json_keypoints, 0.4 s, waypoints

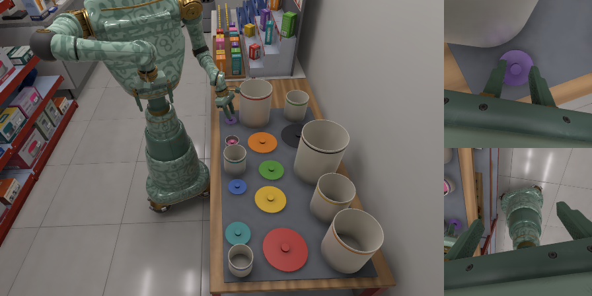R 409 -40 348, 0 0 -100, 0 -100 0, 110. L 265 335 56, 27 21 -94, 60 -80 0, 34. Base. Camera 1301 -109 982, -65 24 -72, 39 92 -4
{"right": {"points": [408.7, -40.1, 467.5, 408.6, 24.9, 347.5, 408.5, -105.1, 347.5]}, "left": {"points": [232.7, 310.1, 168.7, 281.7, 313.2, 55.9, 249.3, 356.9, 56.1]}, "base": [0.0, 0.0, 0.000]}

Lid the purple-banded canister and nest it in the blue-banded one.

{"right": {"points": [408.6, -40.3, 467.7, 408.5, 24.7, 347.7, 408.4, -105.3, 347.7]}, "left": {"points": [232.5, 310.6, 141.8, 281.4, 314.1, 28.9, 249.0, 357.8, 29.3]}, "base": [-0.1, 0.1, 0.000]}
